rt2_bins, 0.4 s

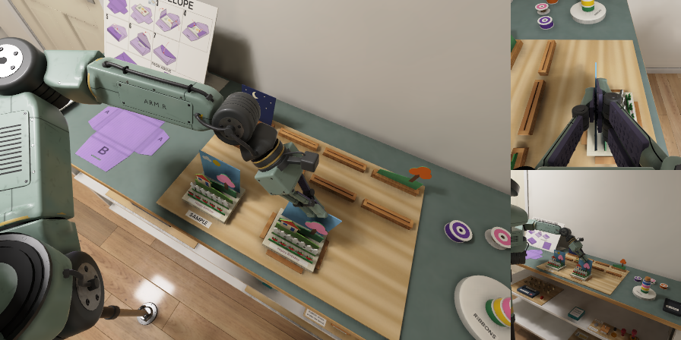R 629 -210 132, 15 -75 -65, -98 -20 0, 1. Base. Camera 382 -220 583, 44 31 -84, 64 -76 6

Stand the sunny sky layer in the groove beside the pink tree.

0 127 132 123 118 127 127 255 128 128 128
